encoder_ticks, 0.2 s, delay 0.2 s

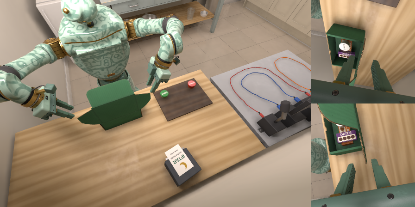R joints 126 36 -79 69 -107 120 -92, 631 -189 242, 5 42 -91, 100 1 6, 34. L joints 134 31 -96 63 -89 111 -90, 640 164 239, 1 -43 -90, 100 0 1, 35. Torso joints 147. Base. Camera 1039 37 752, -50 18 -84, 38 92 -3
3482,2459,1153,2828,834,3414,1005,34,3575,2403,950,2764,1039,3307,1019,35,147,0,0,2048

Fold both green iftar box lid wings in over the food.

3422,2462,1175,2877,835,3349,1069,24,3533,2425,976,2866,1028,3206,1118,19,147,0,0,2048
